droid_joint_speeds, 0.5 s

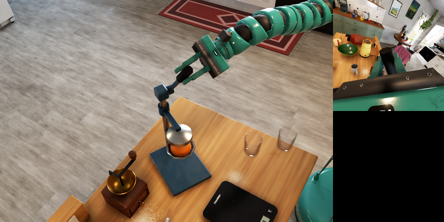R joints 47 36 -36 5 0 -13 -19, 913 6 517, 92 35 -19, 39 -71 59, 28. Torso joints 767. Camera 1018 683 1142, -5 -66 -75, -98 17 -9

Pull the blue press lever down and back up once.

[-0.71, -0.34, 0.16, 0.28, -0.74, -0.22, -0.90, 0.82, 0.003]
